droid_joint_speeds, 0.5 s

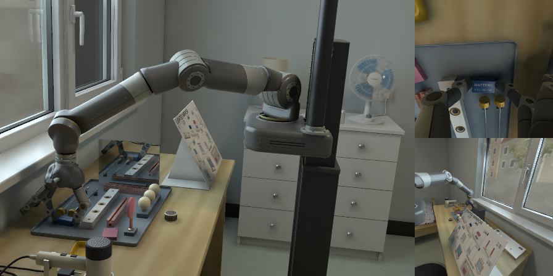R joints -46 74 -28 53 12 68 9, 673 404 31, 3 0 -100, 99 -11 3, 47, tips 0 -37 176, 30 121 160, 0 34 178, -30 121 160. Torso joints 772. Base. Camera 86 1724 653, 12 -96 -25, -99 -14 5

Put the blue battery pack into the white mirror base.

[-0.01, -0.03, 0.00, 0.02, -0.01, 0.02, -0.01, 0.79, 0.000, 0.006, -0.002, 0.000, -0.024, 0.018, 0.000, -0.005, -0.001, 0.000, -0.024, 0.018, 0.000, 0.000, 0.000, 0.000]
